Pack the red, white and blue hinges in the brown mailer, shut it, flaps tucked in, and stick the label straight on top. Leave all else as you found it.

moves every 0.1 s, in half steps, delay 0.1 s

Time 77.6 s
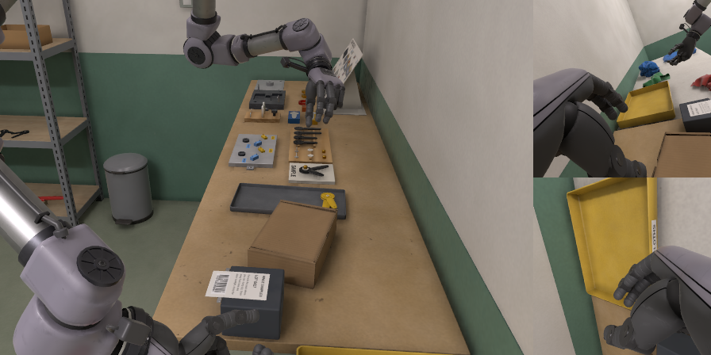C526 R495607350584499555523592467033t515523625i523571625m505570625r489540567l473538560e404529373 L529590504486586452472544586065t515493624i524413626m505413625r489460566l473462560e456562578

R489468411531546511500 L500500500502500499500
R490470417528544510500
R491470421527542508500
R490470424526542507500
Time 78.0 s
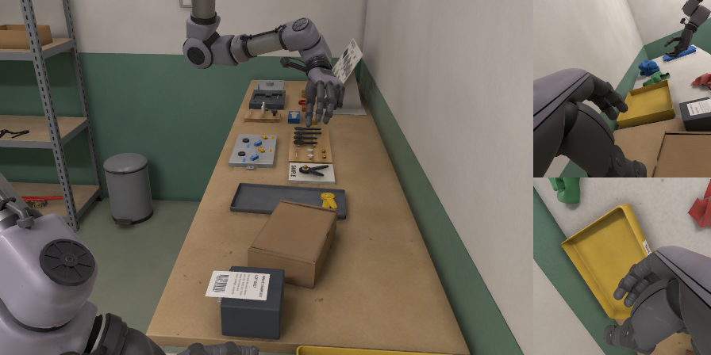C526 R493600331597499525506598482033t515523625i523571625m505570625r489540567l473538560e405520367 L528590504486587452473543586065t515493624i524413626m505413625r489460566l473462560e456562577

R489470431522538504500
R492474441520534503500
R494478454516526501500
R498488474509514500500
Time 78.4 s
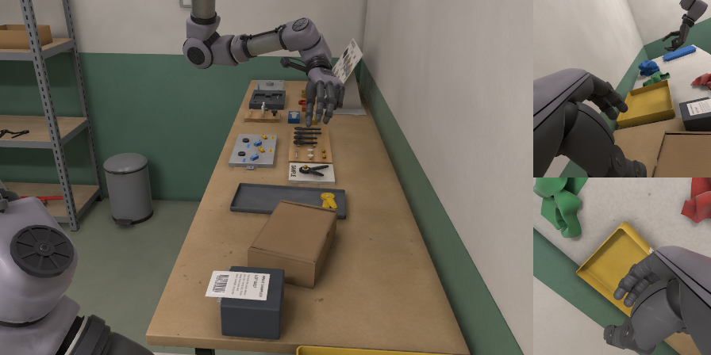C526 R492595316600500500500600497033t515523625i523571625m505570625r489540567l473538560e407512363 L529590504486587452473543586065t515493624i524413626m505413625r489460566l473462560e456562577

hold
hold
hold
B500501500
B499506498
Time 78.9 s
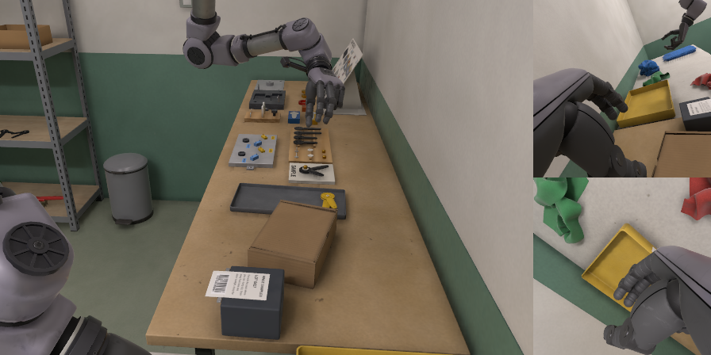C526 R492594314600500496500600500033t515523625i523571625m505570625r489540567l473538560e407510362 L529590504486587452473543586065t515493624i524413626m505413625r489460566l473462560e456562577

B497514495
R499502503 L499500503 B495523491
B493531487
B492540484
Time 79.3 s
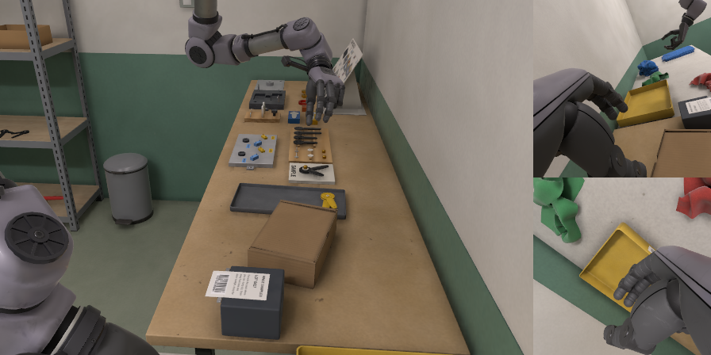C526 R490593318600500495500600500033t515523625i523571625m505570625r489540567l473538560e406510368 L529590508486587452474543586065t515493624i524413626m505413625r489460566l473462560e457562582

B490547482
B489555479
B488560477
B487564475
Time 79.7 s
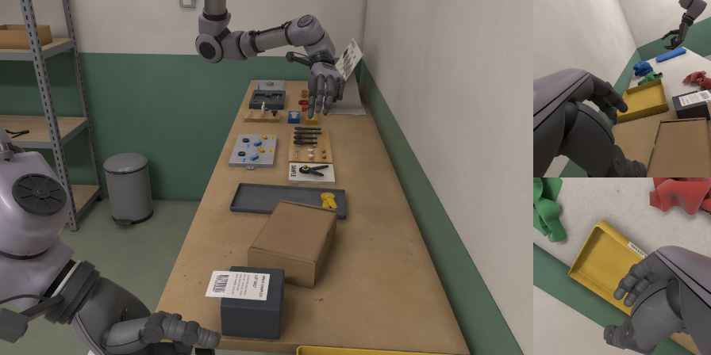C526 R482593335599500490500600500033t515523625i523571625m505570625r489540567l473538560e401510389 L531590522483587453478543588065t515493624i524413626m505413625r489460566l473462560e463562600

B486568473
B486572471
B486574471
B486573472
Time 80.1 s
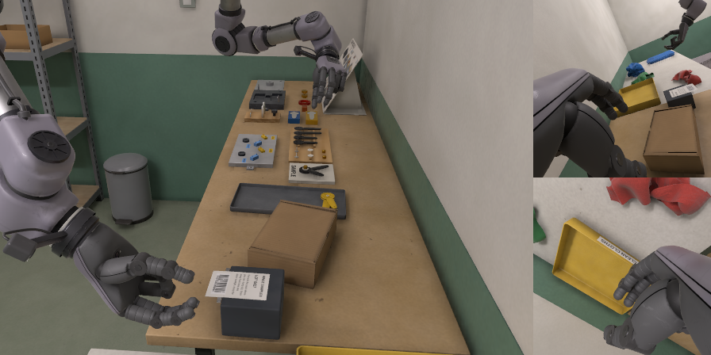C526 R472594360598500482500600500033t515523625i523571625m505570625r489540567l473538560e396510420 L535590544480587455485543589065t515493624i524413626m505413625r489460566l473462560e473562626

B486572472
B486572471
B486569473
B487565475
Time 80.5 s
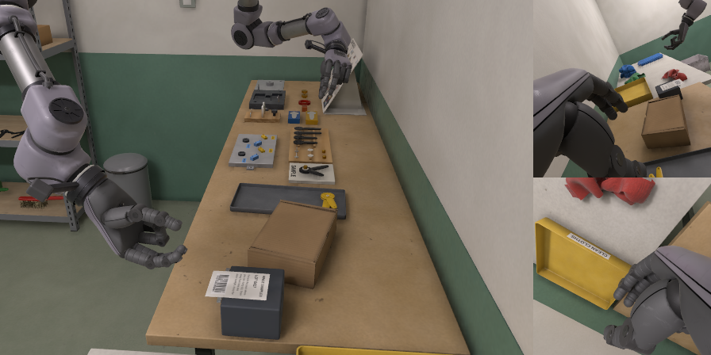C526 R465594389597500474500600500033t515523625i523571625m505570625r489540567l473538560e393510454 L542590566476587456492543590065t515493624i524413626m505413625r489460566l473462560e487562653

B488560477
B489555478
B490547481
B492540484
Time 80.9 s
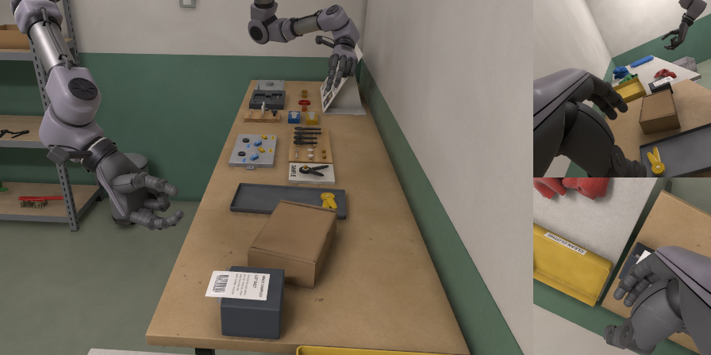C526 R460594413595500468500600500033t515523625i523571625m505570625r489540567l473538560e393510483 L549590585473587458498543590065t515493624i524413626m505413625r489460566l473462560e500562676

B493533487
B495525490
B497515494
hold
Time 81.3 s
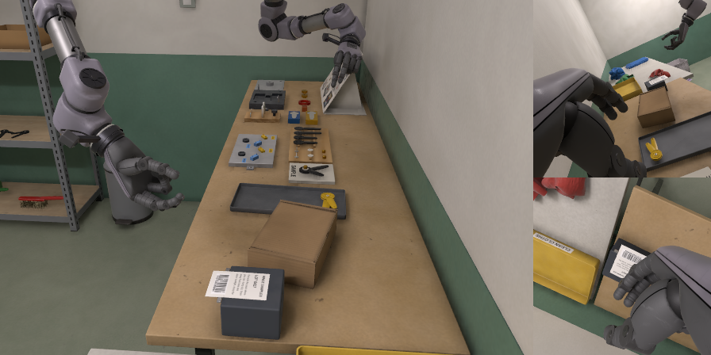C526 R458594427593500464500600500033t515523625i523571625m505570625r489540567l473538560e393510500 L554590595472587459502543590065t515493624i524413626m505413625r489460566l473462560e508562688

hold
hold
hold
hold
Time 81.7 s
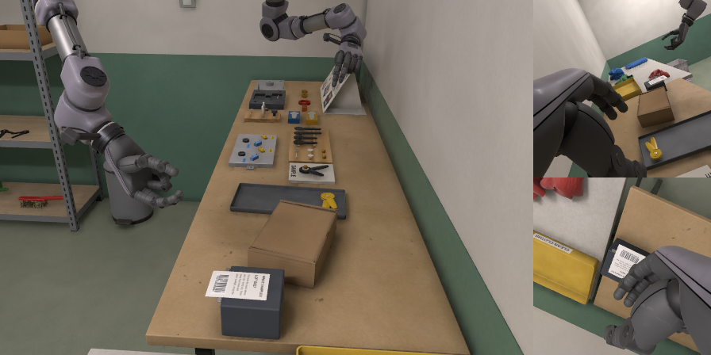C526 R457593428593500464500600500033t515523625i523571625m505570625r489540567l473538560e394510501 L554590596471587459502543590065t515493624i524413626m505413625r489460566l473462560e509562689

hold
hold
R500504500 L500504500
R500514500e500514500 L500514500e500514500
R500530500e499530498 L500530500e500532500
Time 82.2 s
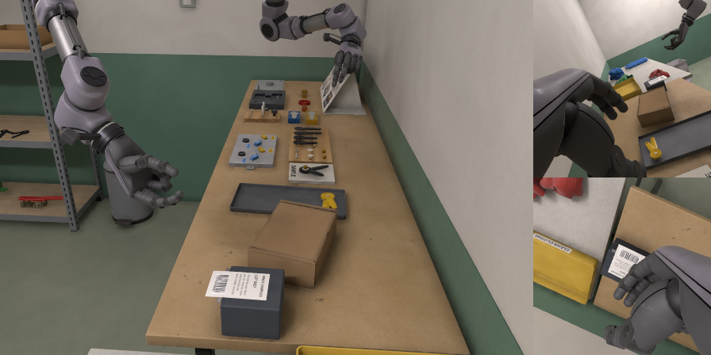C526 R458594428593500464500600500033t515523625i523571625m505570625r489540567l473538560e394511501 L554590596471587459502543590065t515493624i524413626m505413625r489460566l473462560e509562689

R500546500e500546500 L500546500e500546500
R500556500e500560504 L500554500e499548498
R500554500e500558504 L500554500e499546498
R500548500e501552502 L500548500e499544498
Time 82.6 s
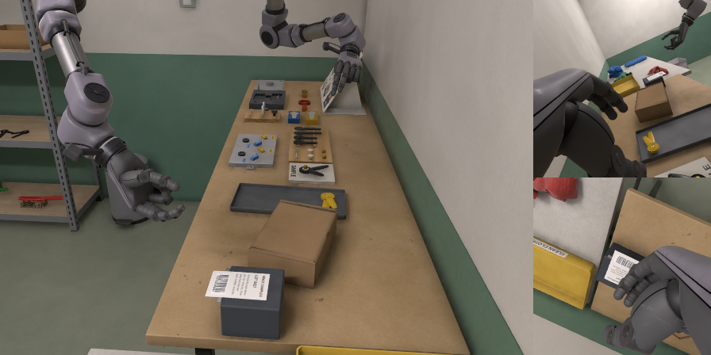C526 R457602428593500464500600500033t515523625i523571625m505570625r489540567l473538560e394520502 L554598596471587459502543590065t515493624i524413626m505413625r489460566l473462560e509570688

R502542499e500542500 L500542500e500542500
R500542500e500542500 L500542500e500544500
R500542500e500542500 L500542500e500544500
R500542500e500542500 L500542500e500542500
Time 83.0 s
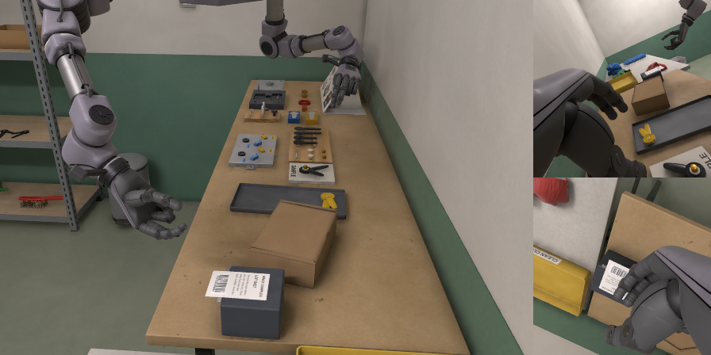C526 R458612428593500464500600500033t515523625i523571625m505570625r489540567l473538560e394530502 L554608596471587459502543590065t515493624i524413626m505413625r489460566l473462560e509579688

R500538500e498536496 L500536500e501542502
R500524500e498518492 L500524500e505536504
hold
hold
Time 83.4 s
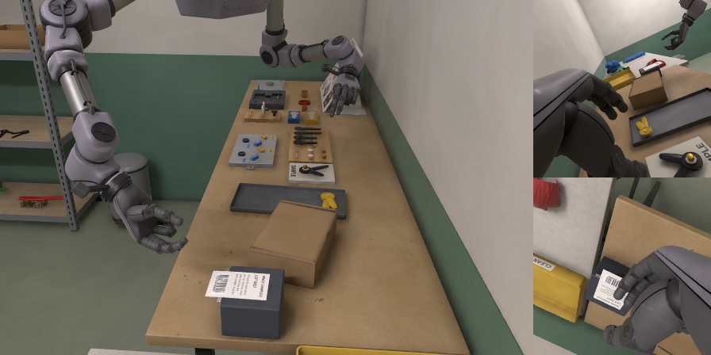C526 R457619428593500464500600500033t515523625i523571625m505570625r489540567l473538560e394536502 L554615596471587459502543590065t515493624i524413626m505413625r489460566l473462560e509587689

hold
hold
hold
R501524502
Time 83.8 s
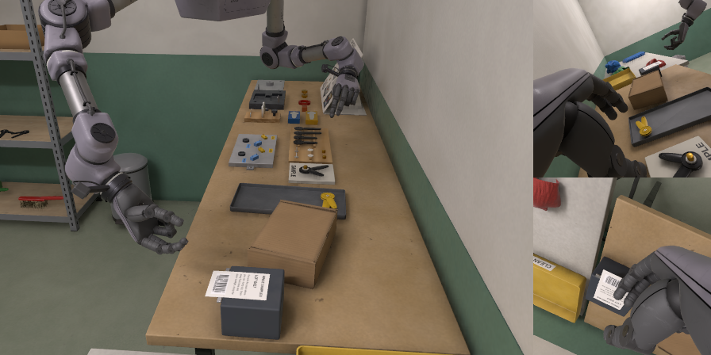C526 R458619428593500464500600500033t515523625i523571625m505570625r489540567l473538560e394536501 L554615596471587459502543590065t515493624i524413626m505413625r489460566l473462560e509588689

R503550501
R505572504
R508580503 L501500502
R512578501
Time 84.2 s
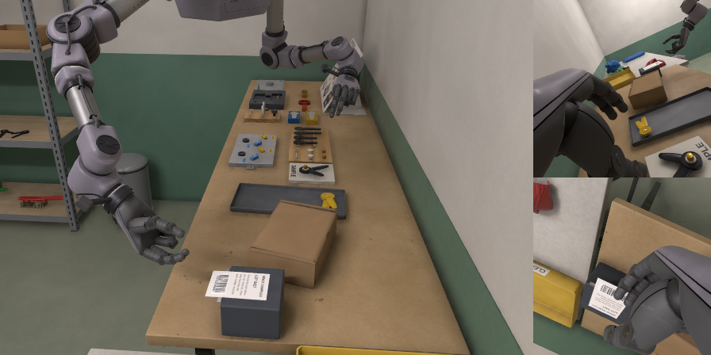C526 R458628428593500464500600500033t515523625i523571625m505570625r489540567l473538560e396547505 L554615596471587459502543590065t515493624i524413626m505413625r489460566l473462560e509588689

R515570499
R516554496
R517540493
R512522496
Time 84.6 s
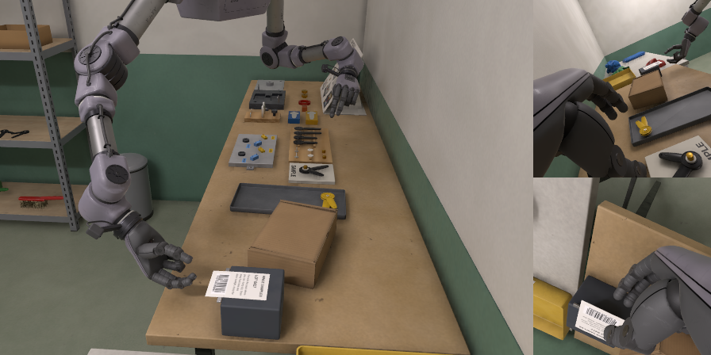C526 R461642428593500464500600500033t515523625i523571625m505570625r489540567l473538560e407562509 L554615596471587459502543590065t515493624i524413626m505413625r489460566l473462560e509588689

hold
R497502499
hold
hold
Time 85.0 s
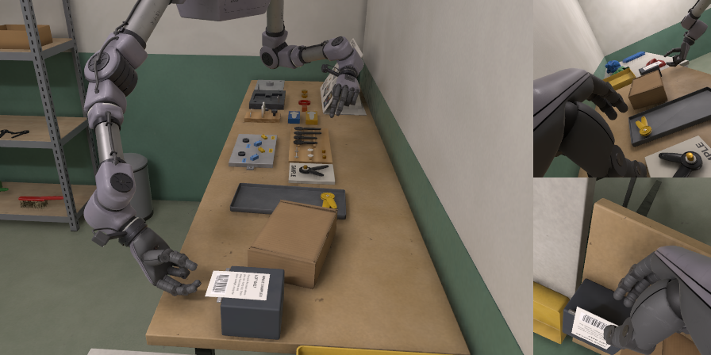C526 R462644428593500464500600500033t515523625i523571625m505570625r489540567l473538560e411565508 L554615596471587459502543590065t515493624i524413626m505413625r489460566l473462560e509588689

R517500493t500503500i500499500m500499500
R531500486t500506500i500495500m500495500
R543498482
R541500483t500505500i500495500m500495500
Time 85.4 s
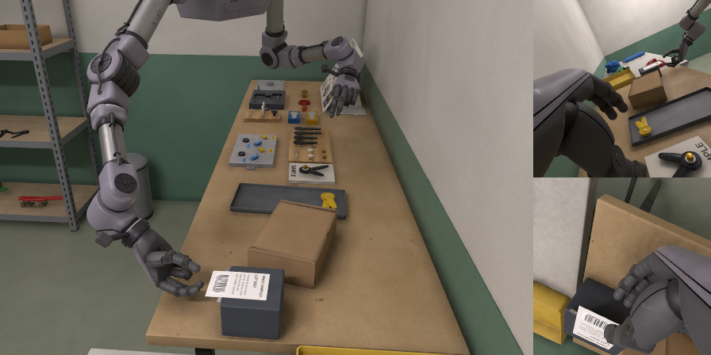C526 R465645427593500464500600500029t515525625i522569625m505569625r489540567l473538560e414566508 L554615596471587459502543590065t515493624i524413626m505413625r489460566l473462560e509588689

R536500486t500505500i500495500m500495500
R528500488i500495500m500495500
R517500493t500505500i500495500m500495500
Rt500505500i500495500m500495500
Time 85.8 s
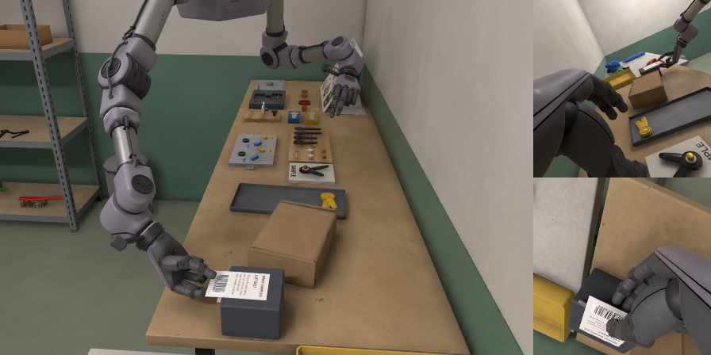C526 R472644424593500464500600500016t515531625i522563625m505562625r489540567l473538560e419567507 L554615596471587459502543590065t515493624i524413626m505413625r489460566l473462560e509588689

Rt500505500i500495500m500495500
Rt500505500i500495500m500495500
Rt500505500i499495500m500495500
Rt500505500i499495500m500495500
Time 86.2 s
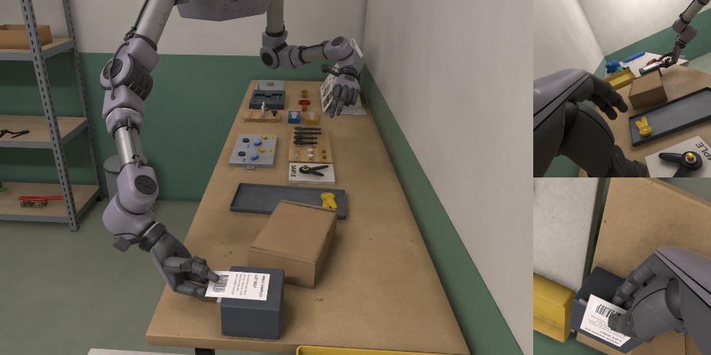C526 R473644424593500464500600500005t515537625i521557625m505556625r489540567l473538560e420568507 L554615596471587459502543590065t515493624i524413626m505413625r489460566l473462560e509588689

R498498501t500502500i500498500m500499500
R496490500t500507498i500496499m500497499r500500499l500500499
R491478500t501512496i500495498m500494497r500500497l500500497
R485470501t502515494i499493497m500492496
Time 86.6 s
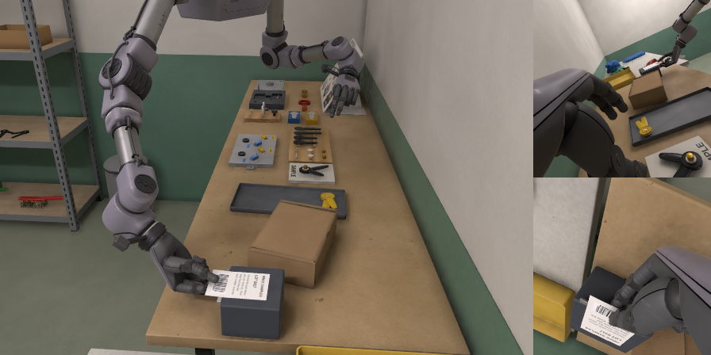C526 R473644424593500464500600500000t515540625i521553626m505554626r489540566l473538560e419567507 L554615596471587459502543590065t515493624i524413626m505413625r489460566l473462560e509588689

R482466500t502513495r500500497
R488454502t502514495i499491497m500493497r500500497l500500498
R495444503500496500500r500500497l500500498
R510454515499484503500r500500497l500500498
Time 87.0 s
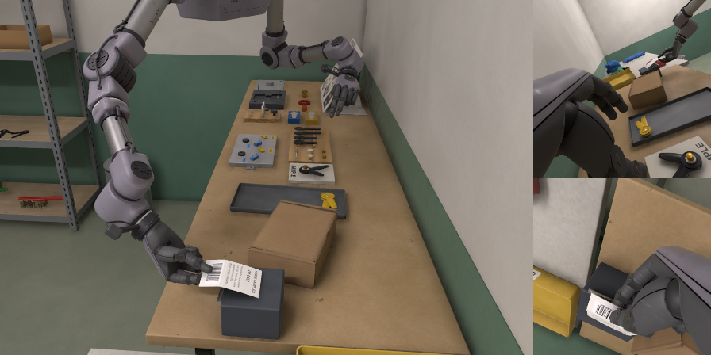C526 R470636424593500463500600500000t515542624i521553625m505552625r489540563l473538557e409562507 L554615596471587459502543590065t515493624i524413626m505413625r489460566l473462560e509588689

R529472525497470504500r500500497l500500498
R543482534497464504500
R545484535498462505500r500501497l500501498
R544486533497462506500
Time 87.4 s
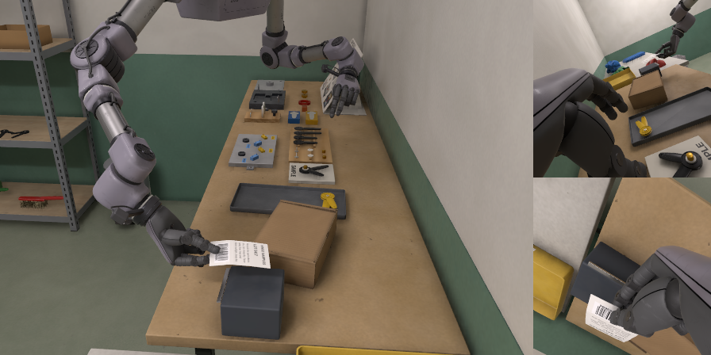C526 R475629429598502479497600499000t515542624i521553626m505552625r489540559l473538554e406558506 L554615596471587459502543590065t515493624i524413626m505413625r489460566l473462560e509588689

R544488533497462506500
R544490533498460505500r500501499l500501498
R544492531498462505500
R544496533498462505500
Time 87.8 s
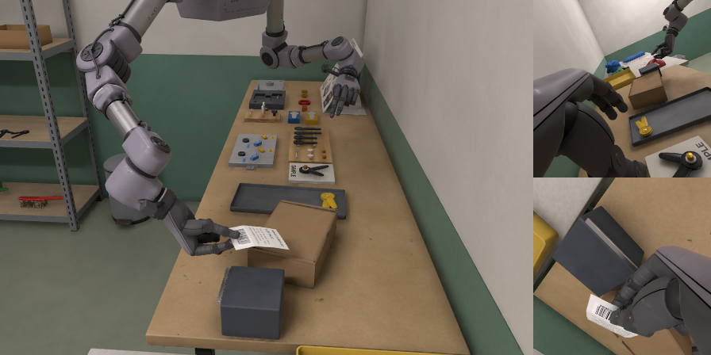C526 R484627437600507507494600495000t515542624i521553626m505552625r488541557l473539552e410560504 L554615596471587459502543590065t515493624i524413626m505413625r489460566l473462560e509588689

R544498533497462506500
R544498533498462505500
R546500532498462505500
R547502534498462505500
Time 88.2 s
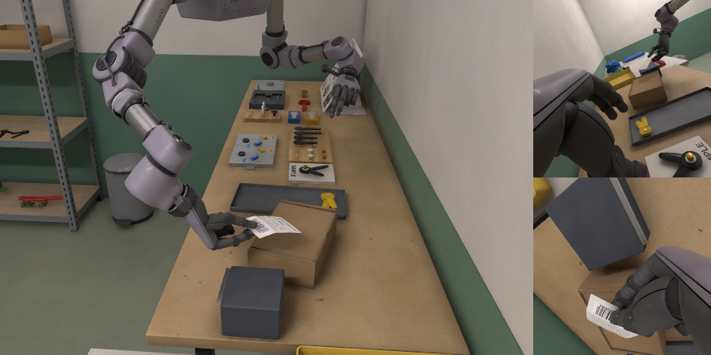C526 R492626445594511533491599492000t515542624i521553626m505552625r488542556l472539551e419564503 L554615596471587459502543590065t515493624i524413626m505413625r489460566l473462560e509588689

R548506536497462506500
R547508534497464506500
R547510534497462506500
R549510533498462505500
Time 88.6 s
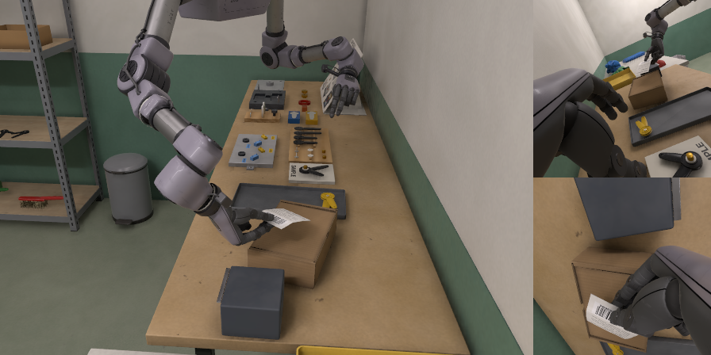C526 R501628453582515556490599487000t515542624i521553626m505552625r488542556l472539551e433568503 L554615596471587459502543590065t515493624i524413626m505413625r489460566l473462560e509588689

R549512533498464505500
R546514532497466506500
R541514531497468506500
R525508518499478503500
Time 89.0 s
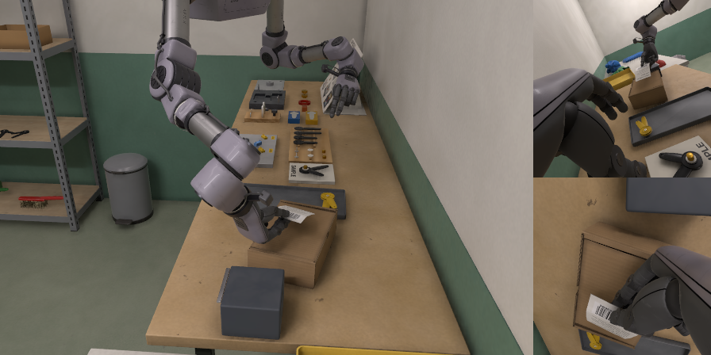C526 R510630461564519574490598483000t515542624i521553626m505552625r488542556l472539551e450569502 L554615596471587459502543590065t515493624i524413626m505413625r489460566l473462560e509588689

R508502507
hold
R498500501
R502502499
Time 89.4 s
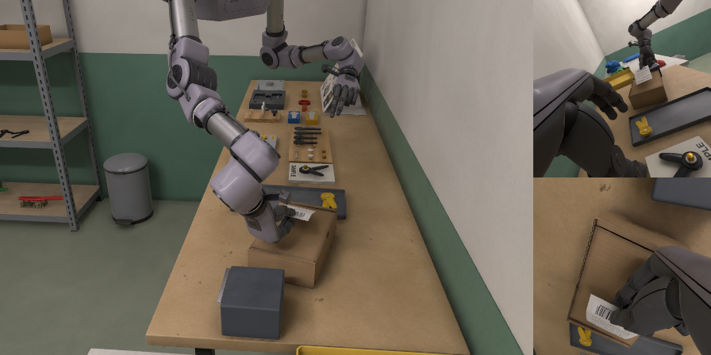C526 R513631464556520580491598482000t515542624i521553626m505552625r488542556l472539551e458567502 L554615596471587459502543590065t515493624i524413626m505413625r489460566l473462560e509588689

R500512500495502498500
R498524501490504498500
R496530505482504500500
R498524501477502503500
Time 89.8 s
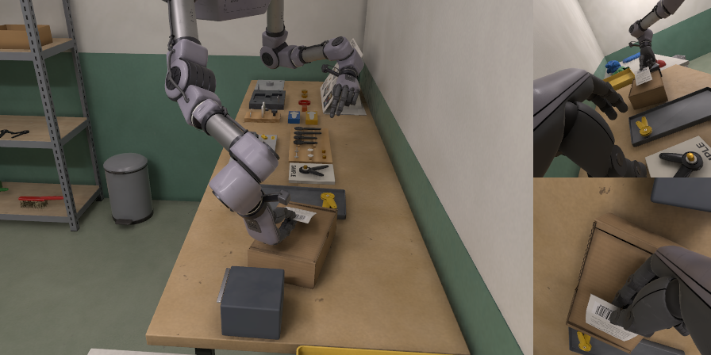C526 R513633463557522579491597479000t515542624i521553626m505552625r488542556l472539551e456569503 L554615596471587459502543590065t515493624i524413626m505413625r489460566l473462560e509588689

R497516499471500509500
R499512498465500511500
R501508502462500513500
R503506505463500515500
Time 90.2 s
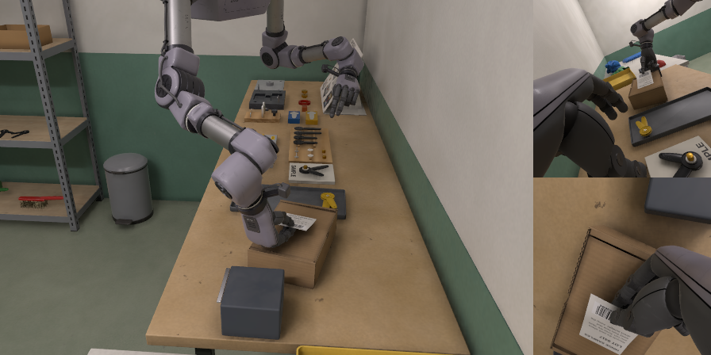C526 R512638463556541572486590459000t515542624i521553626m505552625r488542556l472539551e448575509 L554615596471587459502543590065t515493624i524413626m505413625r489460566l473462560e509588689

R504502507464498514500
R505498509462498513500
R504496512462500513500
R505494513464500512500
